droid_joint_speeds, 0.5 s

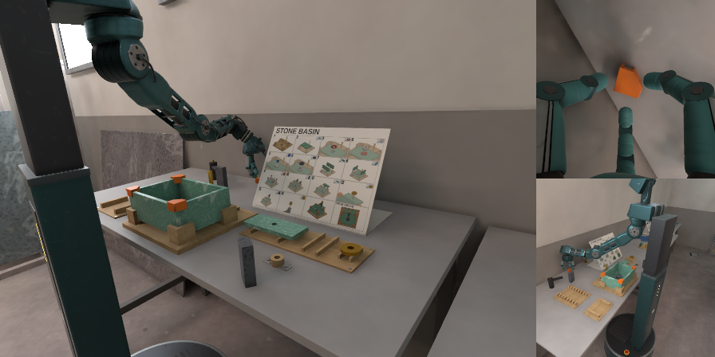R joints -27 47 47 -47 -79 -102, 637 174 49, 13 -8 -99, -67 73 -15, 48, tips 0 -32 152, 28 16 152, -28 16 152. Torso joints 655. Base. Camera -208 -868 383, 63 73 -26, 74 -66 -7

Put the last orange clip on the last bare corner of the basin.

[0.00, 0.04, -0.23, -0.05, 0.11, 0.16, 0.68, 0.000, 0.000, 0.000, 0.000, 0.000, 0.000, 0.000, 0.000, 0.000, 0.000, 0.000, 0.000, 0.000]
